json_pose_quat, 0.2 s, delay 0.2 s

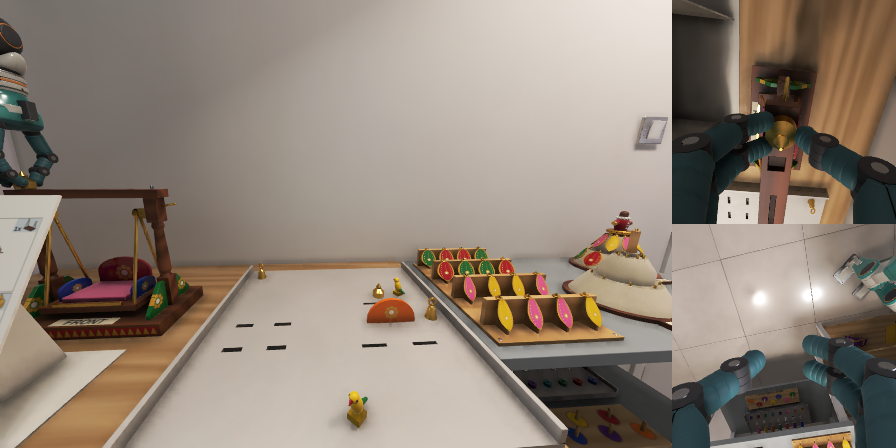R 363 -407 327, 1 1 -100, -65 76 0, 29, tips 0 -24 145, 12 23 146, -12 23 147. L 55 775 286, 0 0 -100, 61 79 0, 16, tips 0 17 144, 12 -16 146, -12 -17 146. Base. Head 46 11. Camera 173 66 286, 68 70 -20, 72 -70 0
{"right": {"position": [0.363, -0.407, 0.327], "rotation": [0.008, -0.345, 0.939, 0.004], "gripper": 0.029, "thumb": [0.000, -0.024, 0.145], "index": [0.012, 0.023, 0.146], "middle": [-0.012, 0.023, 0.147]}, "left": {"position": [0.055, 0.775, 0.286], "rotation": [0.000, -0.323, -0.946, 0.000], "gripper": 0.016, "thumb": [0.000, 0.017, 0.144], "index": [0.012, -0.016, 0.146], "middle": [-0.012, -0.017, 0.146]}, "base": [0.000, 0.000, 0.000], "head": [0.798, 0.200]}

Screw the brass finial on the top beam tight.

{"right": {"gripper": 0.030, "thumb": [0.000, -0.024, 0.146]}, "left": {"position": [0.055, 0.773, 0.285], "rotation": [0.000, -0.728, -0.686, -0.001], "gripper": 0.001, "thumb": [0.000, -0.002, 0.136], "index": [0.012, -0.001, 0.140], "middle": [-0.012, 0.000, 0.140]}, "head": [0.796, 0.200]}
